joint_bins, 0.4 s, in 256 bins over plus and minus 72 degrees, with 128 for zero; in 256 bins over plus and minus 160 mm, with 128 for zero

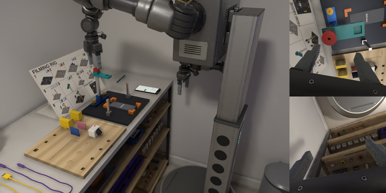R joints -27 6 -12 131 -1 -104 14, 226 -222 26, 0 0 -100, 0 100 0, 110. L joints 108 15 -124 86 -62 19 -127, 584 172 264, 1 0 -100, -95 30 -1, 71. Torso joints 877. Base. Camera -258 1043 703, 46 -75 -48, -86 -51 -2

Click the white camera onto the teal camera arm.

128 128 128 128 128 128 127 255 121 151 130 152 127 109 187 168 128 128 128 128
